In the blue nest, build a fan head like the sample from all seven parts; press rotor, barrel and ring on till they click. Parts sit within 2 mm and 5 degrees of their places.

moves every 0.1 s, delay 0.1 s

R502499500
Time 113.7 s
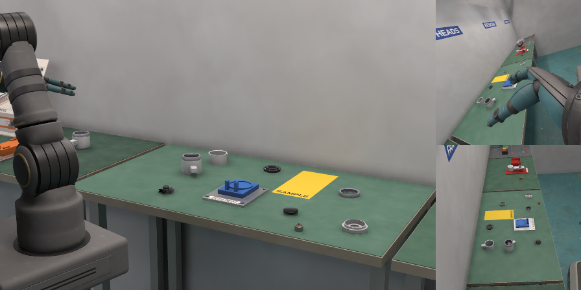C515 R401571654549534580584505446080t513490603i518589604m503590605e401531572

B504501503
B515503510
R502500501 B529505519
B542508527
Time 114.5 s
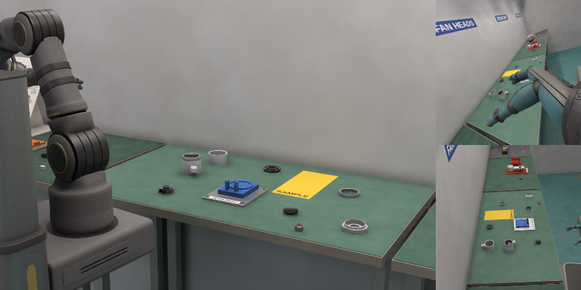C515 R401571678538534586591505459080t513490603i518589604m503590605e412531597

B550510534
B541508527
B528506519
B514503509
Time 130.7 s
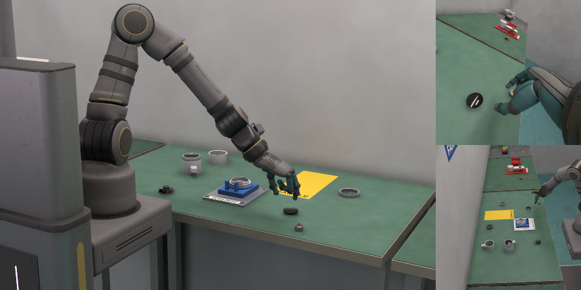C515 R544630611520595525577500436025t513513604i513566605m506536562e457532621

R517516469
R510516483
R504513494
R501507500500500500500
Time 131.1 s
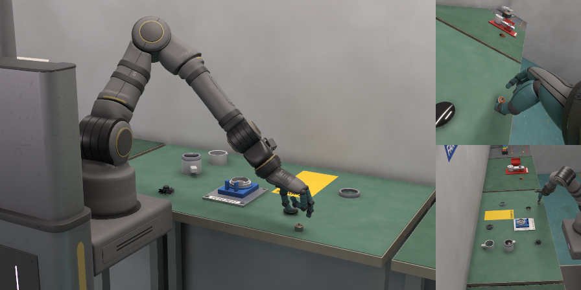C515 R549636602520595524577500436025t513513604i513566605m506536562e464541633

hold
hold
hold
R500504497t500505500i500495500
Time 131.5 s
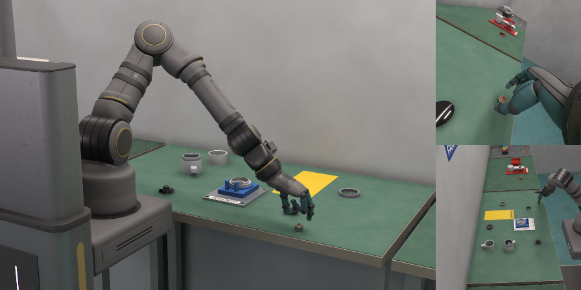C515 R549637602520595524577500436025t513513604i513566605m506536562e465542633

R500508495
R500511495t500502500i500498500
R501512498t500504499i500496499
R501512499t500501500i500498500
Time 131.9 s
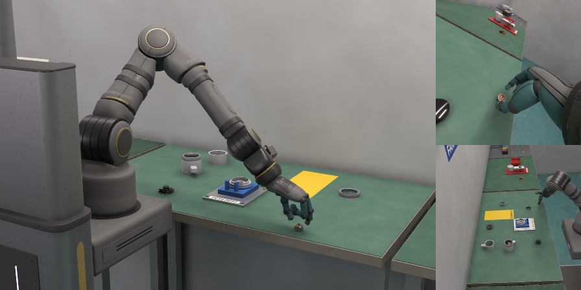C515 R549640601520595524577500436019t513517604i513561605m506536562e467547637

R500510500t500502500i500497500
Rt500504499i500495499m500500498
Rt499500500i500501500m500500501
Rt500499500
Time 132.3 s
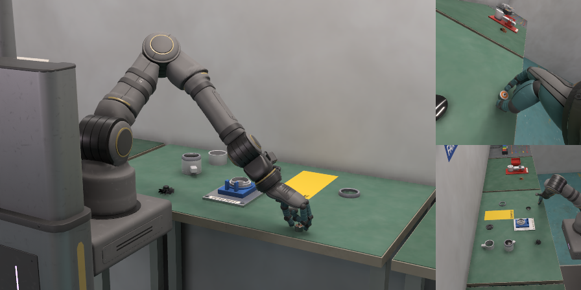C515 R549643601520595524577500436014t513520604i513557605m506536561e468550640

Rt500500501i500500501
Rt500504500i499496500
hold
Rt500505500i500494500
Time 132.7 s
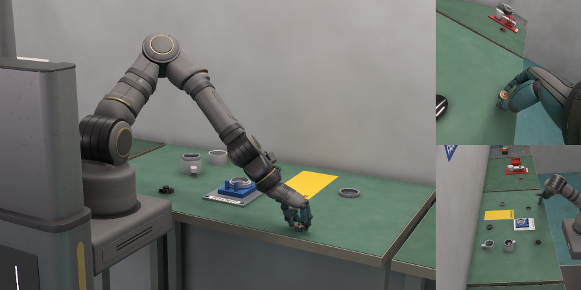C515 R548643601520595524577500436011t513522604i512556605m506536563e468550640

Rt500504500
Ri501495500
Rt500501500i500497499m500500499
Rt501504499i501494498m500500498
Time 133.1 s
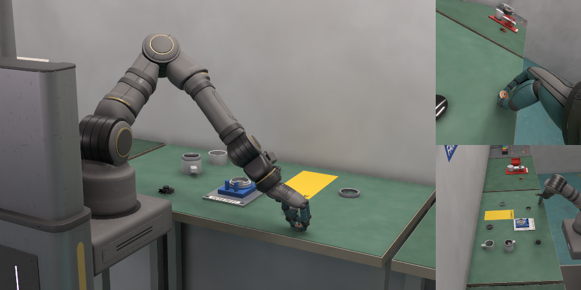C515 R549643601520595524577500436008t513524605i513553606m506536563e468549640

Rm500500497
Rt500507498i501494498m500500497
Rm500500497
Rm500500497
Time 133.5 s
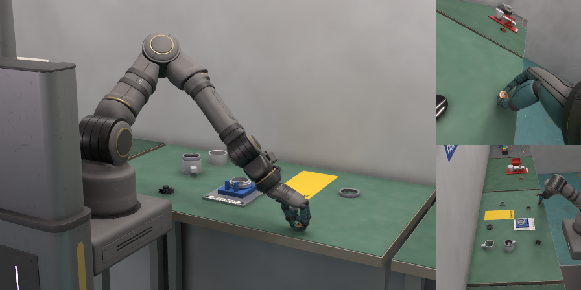C515 R549643601520595524577500436007t513524604i513553605m506536559e468550640

Rt501506499i501494499
hold
R500499500m500501498
R499493503
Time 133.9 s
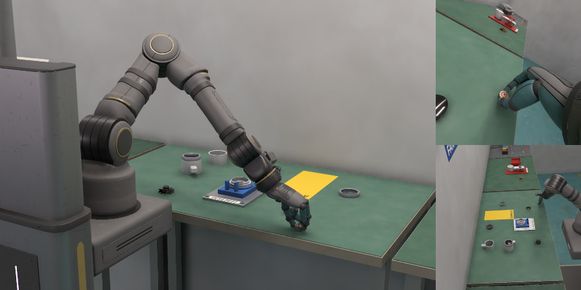C515 R548643601520595524577500436008t513524604i513553606m506537557e468549640

R497485508500499500500
R490479521500498500500e477470481
R483477534500497500500e468465475
R477479544500496500500e464467472
